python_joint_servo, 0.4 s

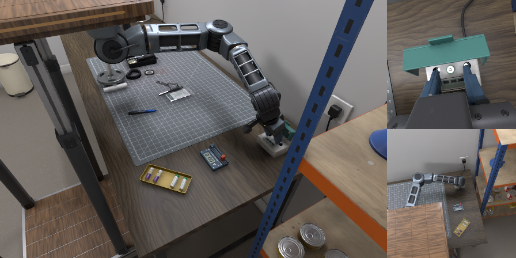R joints 9 89 101 94 116 86 73, 748 -451 63, 43 1 -90, 1 -100 -1, 41. Torso joints 227. Camera 157 -899 717, 35 65 -67, 88 -48 0
arm.servo_j([0.162, 1.560, 1.763, 1.646, 2.022, 1.509, 1.266])
arm.gripper.move(0.041)
torso.move(0.227)

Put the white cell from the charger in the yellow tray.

arm.servo_j([0.162, 1.555, 1.768, 1.638, 2.027, 1.501, 1.270])
arm.gripper.move(0.001)
